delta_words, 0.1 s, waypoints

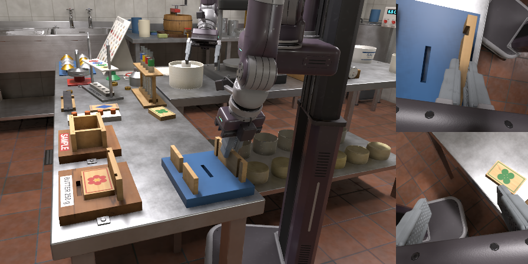R 20 227 1204, -11 73 -67, -99 -2 14, 94. L 86 345 718, -14 92 37, 93 0 37, 11. Base. Camera 413, 1 39 92, 100 -3 0

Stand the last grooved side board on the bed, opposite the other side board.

R left 1 away 1 tipaway 0 L up 15 tipaway 0 close 11 B500500500
